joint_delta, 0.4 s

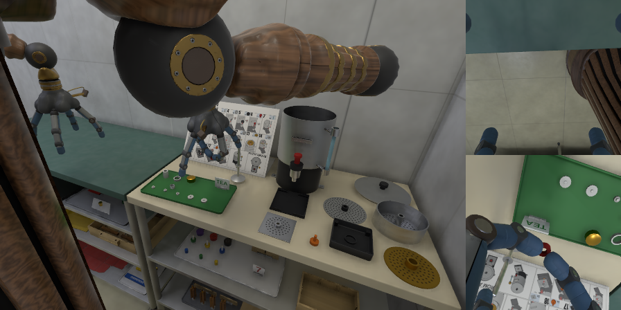R joints 37 86 -99 134 75 -90 34, 474 -73 167, 10 -5 -99, 43 90 -1, 9, tips 0 -14 162, 122 0 174, 0 14 162, -121 0 175. L joints 102 108 -107 142 -93 65 -9, 354 475 188, 1 0 -100, 68 -74 0, 195, tips 0 110 179, 110 0 179, 0 -110 179, -110 0 179. Torso joints 363. Base. Camera -147 -403 548, 82 34 -46, 39 -92 2

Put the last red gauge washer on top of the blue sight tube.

R627539548545546487538491t500502499i500500500m500497497r500500500 L499499498499498500501500 T501 B500500500
